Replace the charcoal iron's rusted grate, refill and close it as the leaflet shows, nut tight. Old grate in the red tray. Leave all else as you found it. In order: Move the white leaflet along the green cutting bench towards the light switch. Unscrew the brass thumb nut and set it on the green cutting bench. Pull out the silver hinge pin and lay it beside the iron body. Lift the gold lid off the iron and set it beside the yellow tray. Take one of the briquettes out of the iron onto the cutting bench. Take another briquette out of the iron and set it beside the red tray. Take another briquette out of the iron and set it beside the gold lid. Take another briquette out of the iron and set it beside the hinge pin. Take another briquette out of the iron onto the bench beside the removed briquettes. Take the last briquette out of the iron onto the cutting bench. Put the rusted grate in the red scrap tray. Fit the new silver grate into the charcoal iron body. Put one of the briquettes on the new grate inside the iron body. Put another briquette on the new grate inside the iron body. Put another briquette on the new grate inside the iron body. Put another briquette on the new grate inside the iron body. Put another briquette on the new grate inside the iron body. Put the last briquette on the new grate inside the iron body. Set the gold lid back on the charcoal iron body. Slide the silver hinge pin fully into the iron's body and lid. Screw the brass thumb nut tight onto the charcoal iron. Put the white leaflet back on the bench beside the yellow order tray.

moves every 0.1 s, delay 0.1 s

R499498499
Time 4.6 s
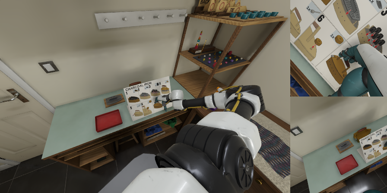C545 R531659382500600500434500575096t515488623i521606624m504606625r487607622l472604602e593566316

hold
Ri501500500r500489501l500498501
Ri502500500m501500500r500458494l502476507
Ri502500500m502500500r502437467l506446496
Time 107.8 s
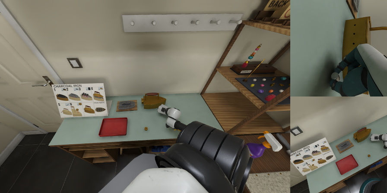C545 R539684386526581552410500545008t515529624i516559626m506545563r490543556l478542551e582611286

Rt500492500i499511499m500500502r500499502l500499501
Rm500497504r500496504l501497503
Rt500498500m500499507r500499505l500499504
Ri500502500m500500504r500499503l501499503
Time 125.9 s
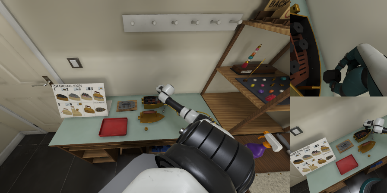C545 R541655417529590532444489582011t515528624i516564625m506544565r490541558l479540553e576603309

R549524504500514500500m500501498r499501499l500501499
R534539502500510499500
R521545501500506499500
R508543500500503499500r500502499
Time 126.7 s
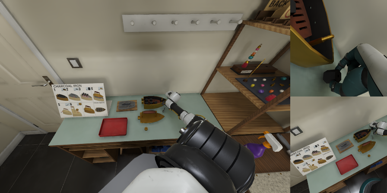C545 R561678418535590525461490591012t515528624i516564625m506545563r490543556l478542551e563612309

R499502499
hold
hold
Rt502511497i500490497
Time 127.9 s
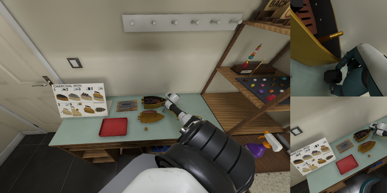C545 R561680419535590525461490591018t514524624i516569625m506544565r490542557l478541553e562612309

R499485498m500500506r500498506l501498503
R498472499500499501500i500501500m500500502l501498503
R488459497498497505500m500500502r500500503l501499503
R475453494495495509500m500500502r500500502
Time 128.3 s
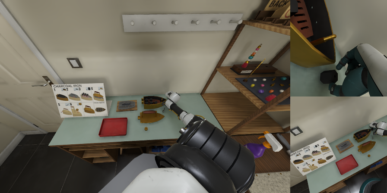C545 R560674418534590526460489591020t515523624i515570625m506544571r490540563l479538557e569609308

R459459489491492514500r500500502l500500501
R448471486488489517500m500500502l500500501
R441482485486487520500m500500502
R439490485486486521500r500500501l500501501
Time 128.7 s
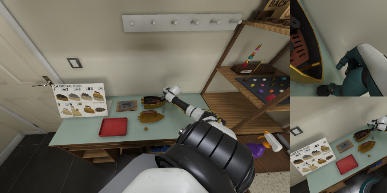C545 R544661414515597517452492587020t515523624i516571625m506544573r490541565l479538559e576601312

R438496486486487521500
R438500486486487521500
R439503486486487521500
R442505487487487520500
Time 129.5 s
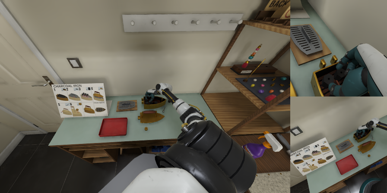C545 R504664404469594484432490572020t515523624i516571625m506544574r490541566l478539559e557607319

hold
R500498499
hold
hold
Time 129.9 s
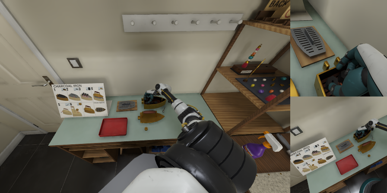C545 R503665404468593484432489572020t515523624i516571625m506544574r490541566l478539559e556607320

R500509499
R500519499
R500524499
R499519499500500500500
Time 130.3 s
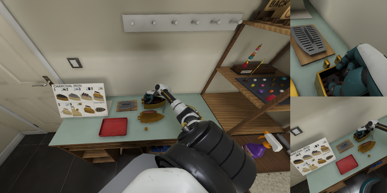C545 R503669404468593484432489572020t515523624i516571625m506544574r490541566l478539559e553608320

R499511498
hold
R500499498
hold
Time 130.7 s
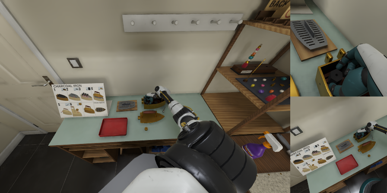C545 R503674404468593483432490572020t515523624i516571625m506544574r490541566l478539559e551608320

hold
R500498499
Rt500504500i500497500
hold
Ri500497500
Rt500503500i500496500
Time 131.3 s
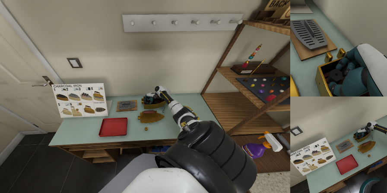C545 R503674404468593484432490572015t515526624i516568625m506544574r490541566l478539559e551608321

Rt500503500
Rt500503500i500496500
Ri500498499
Rt501507498i501492498m500500498r500500498l501500498
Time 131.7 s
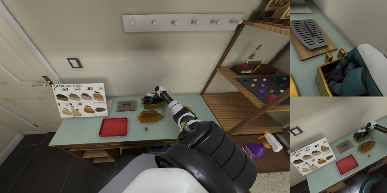C545 R503674404468593484432490572013t515527624i516566626m506544574r490541566l478539559e551608321

Rt501513496i501488496m500500497r500500497
Rm500500497l501500497
R499496498t501513497i502487497m500500497r500500497
R500488499m500500497r500500497l501500498
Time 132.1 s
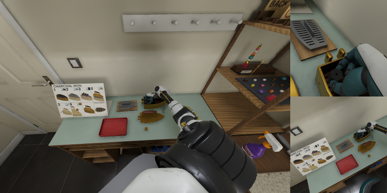C545 R503674404468593484432490572011t515529624i515565625m507544571r490541563l479539557e551608320

R500477499m500500497r500500497l501500498
R500464499m500500497r500500497l500500498
R498456496
R488456488m500500497r500501497l500500498
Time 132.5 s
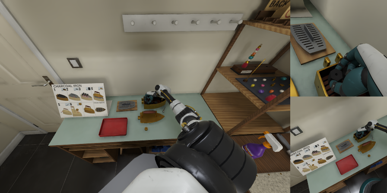C545 R503665404469594484432490572011t515529624i516565625m507544567r490540560l479539554e558606319

R476464478
R464487468m500500497l500501498
R458509463m500501498r499501498
R456526461
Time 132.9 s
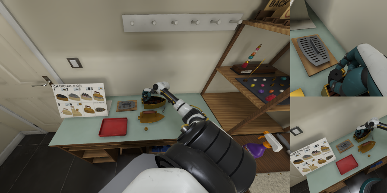C545 R494655396469594484432490572011t515529624i516565625m507544564r490541557l479540552e560610314

R458531464
R460534465m500500499r500501499l500501499
R463534468
R470532473
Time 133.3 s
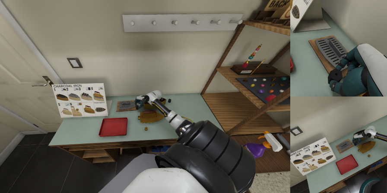C545 R479668382468593484432490572012t515529624i516565625m507545563r490542556l478541551e549622302

R479529480
R488522489
R495515495
R499507499
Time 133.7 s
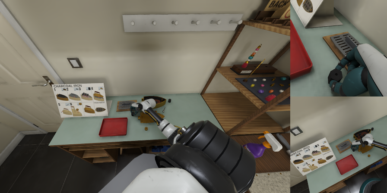C545 R472678376468593483432490572011t515529624i516565625m507545562r490543556l478541551e542626298

hold
hold
hold
Rt501507498i500494498
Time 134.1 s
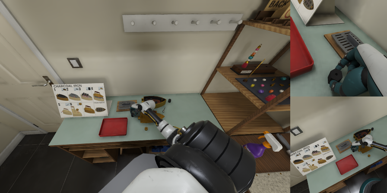C545 R471680376468593484432490572011t515529624i516565625m507545562r490543556l478541551e541626298

Rt500499500i500499500
Rt500498500i500502500
Rt500496500i501504500
Rt500496500
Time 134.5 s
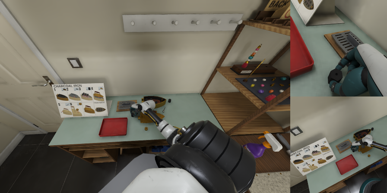C545 R471680376468593484432490572014t515527624i516567626m507545562r490543556l478541551e542626298

Ri500502500m500500501
Ri499501500m500499505r500497503l501498502
Ri499501500m500498507r500498506l501498505
R500492499m500498507r500499505l500499504
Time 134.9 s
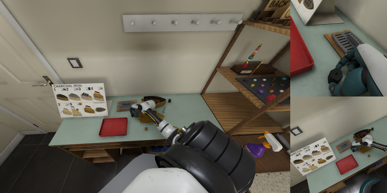C545 R471680376468593484432490572019t515524624i516570625m507544566r490541557l479540552e541626298

R500482499m500500506r500500503l500500503
R503469503500504500500m500501504r500501504l500501503
R508458509499510501500m499501503
R517457518499519503500l500500502
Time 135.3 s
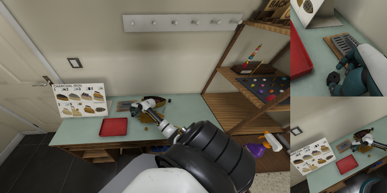C545 R472673377468593484434490574019t515523624i515571625m507543573r490541563l478540557e546625298

R526464528498529504500m500500501r500500502
R532476535498537505500l500500501
R535486540498541506500r500499501l501500501
R536494541498543506500
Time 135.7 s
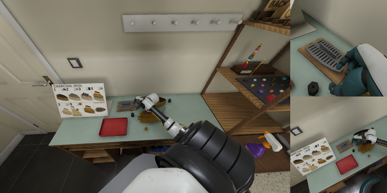C545 R482660388459591496467489594019t515523624i516571625m506543574r490541566l478540558e552623299

R537499542498545506500
R536502541498544506500l500499501
R534505539498542506500
R528509533498535504500
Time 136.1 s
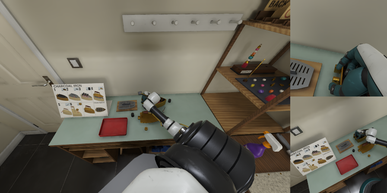C545 R496660405456588518524492597019t515523624i516571625m506543574r490540566l479539559e548623301

R519512522499525503500
R510511512499515501500
R504506504
hold
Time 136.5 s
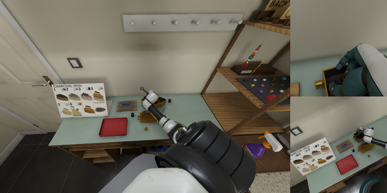C545 R503664414460587529552495585019t515523624i516571625m506543574r490540566l478539560e542622304

hold
R500499499
R500501499
R500509499
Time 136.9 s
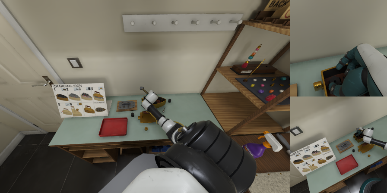C545 R503665414460587530552495585019t515523624i516571625m506543574r490540566l478539560e542623304

R501519499501500500500
R501523499
R500521499
R499511499
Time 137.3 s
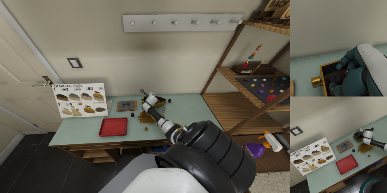C545 R503673414460586530552495585019t515523624i516571625m506543574r490540566l478539560e539623303

hold
R500498499
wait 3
Rt500504500i499495500
hold
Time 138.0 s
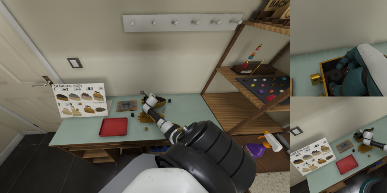C545 R503674414460586530552494585018t515524624i515570625m506543574r490540566l478539560e539623303

Rt500504500i500495500
Rt500504500i500496500
Rt500501500
Rt500506499i501492498m500500499r500500499l500501499
Rt501511497i502487496m500500497r500500497l501500497
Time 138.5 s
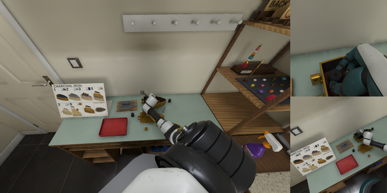C545 R503674414460586530552494585013t515527624i515566626m507543574r490540566l478539560e539623303

Rt501513496i502487496l501501497
R499497499t501515496i502486496m500500497r500500497
R499488499m500500497r500500497l501500498
R499477498m500500497l500500498
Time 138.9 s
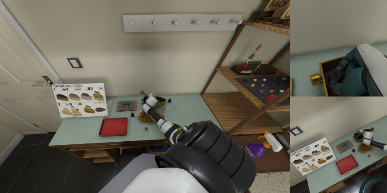C545 R503674414460586530552495585011t515528624i515564625m507544570r490540562l479540557e539623303

R501463497m500500497r500500497l500500498
R503457491
R509460474t501514496i502487496m500500497r500501497l500501498
R515471454
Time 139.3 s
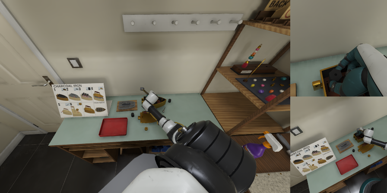C545 R504661412460586531553494585011t515528624i515564625m507544567r490540559l479540554e547623302

R520480441m500500497r500501498l500501498
R521484438
R521487438m500501498r499501499l500501498
R521489438
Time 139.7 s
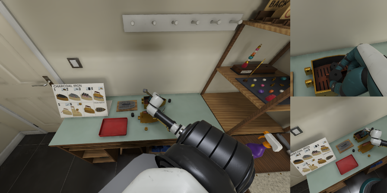C545 R511653391460586531553494585011t515528624i515564625m507544564r490541557l478541552e569619289

R520491438
R520494438r500501499
R520502440
R519512443
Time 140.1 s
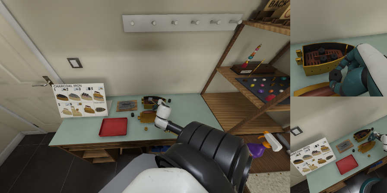C545 R519650368460586531552494585011t515528624i515564625m507545563r490542556l478542551e588608277

R516527451
R511538461
R507545474
R504545484
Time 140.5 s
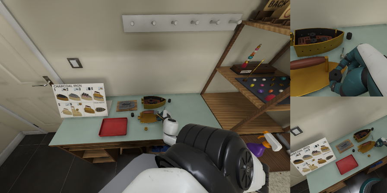C545 R525661351460586531553494585011t515528624i515564625m507545563r490543556l478542551e587609259

R501542493
R500536497
R499526500
R499517499
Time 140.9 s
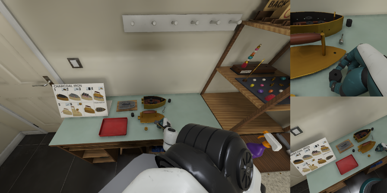C545 R527677348460586530552494585011t515528624i515564625m507545563r490543556l478542551e581614253

hold
R499502500
hold
hold
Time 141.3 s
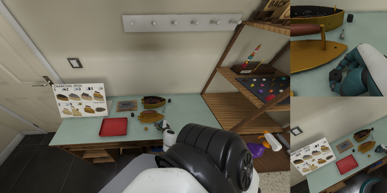C545 R527680348460586531552494585011t515528624i515564625m507545563r490543556l478542551e579615253

hold
Rt501507498i501493498
Rt499500500i500499500
Rt500498500i500502500
Rt500496500i500504500
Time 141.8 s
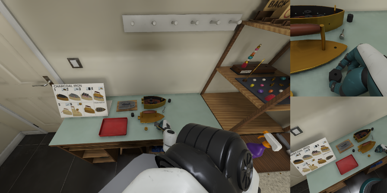C545 R527680348460586530552495585014t515527624i515565626m507545563r490543556l478542551e580615253

Rt500496500i500504500
Ri500504500m500500501
Rt500499500m500499505r500498503l500499501
Rm500500506r500498506l501498505
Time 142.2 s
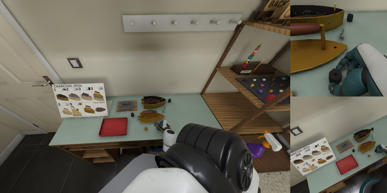C545 R527680348460586530552495585019t515523624i515570625m507544565r490542557l478542551e579615253

R498493500m499500506r500499505l500498504
R498482500m499500506r500500503l501498504
R499467504499500499500m500500502r500500502l500499505
R499454510498500498500m500500502r500500502
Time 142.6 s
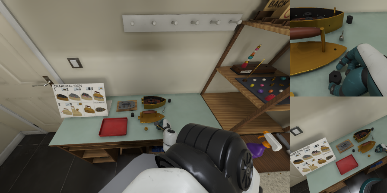C545 R527675348460587530553495585019t515523624i515571625m506544572r490541562l479539557e582613254

R497450522495501495500m500500502r500500502
R496454535491502492500r500500502
R494464548488502488500m500500502r500500502
R495475557486502486500l501500500
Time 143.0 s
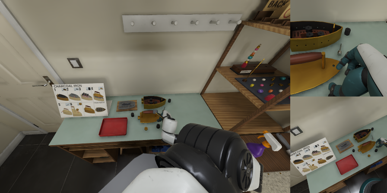C544 R526658360468592522554498584019t515523624i515571625m506544574r490541565l478539559e588608275

R495485559485503485500r500500501
R495491559485503486500
R495496556485503486500
R495500555486503487500
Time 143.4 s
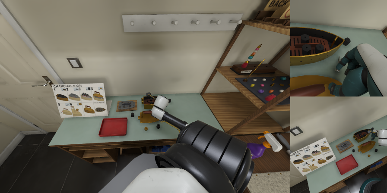C545 R526655381487599503557505582019t515523624i515571625m506544574r490541566l479539559e570616296

R495504554487503487500
R495509549488503488500
R496513542490502489500
R497516533492501491500
